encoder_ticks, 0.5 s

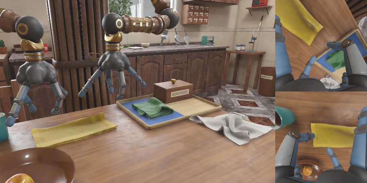R joints 77 58 -132 111 42 -70 7, 429 -293 113, 0 0 -100, 66 75 0, 66, tips 0 -43 179, 144 0 159, 0 43 179, -146 0 158. L joints 44 35 -112 105 32 -90 74, 434 -7 133, 0 0 -100, -100 -3 0, 62, tips 0 41 179, 146 0 158, 0 -41 179, -146 0 157. Torso joints 609. Base. Camera 1167 -306 389, -83 46 -30, 49 87 0
2923,2709,542,3315,2523,1251,2130,66,0,-43,179,144,0,159,0,43,179,-146,0,158,2544,2447,776,3238,2412,1027,2895,62,0,41,179,146,0,158,0,-41,179,-146,0,157,609,0,0,2048

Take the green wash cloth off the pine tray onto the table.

2845,2741,535,3307,2547,1282,1990,66,0,-43,179,147,0,157,0,43,179,-146,0,158,2608,2511,753,3263,2465,1045,2794,65,0,43,179,146,0,158,0,-42,179,-146,0,157,609,0,0,2048
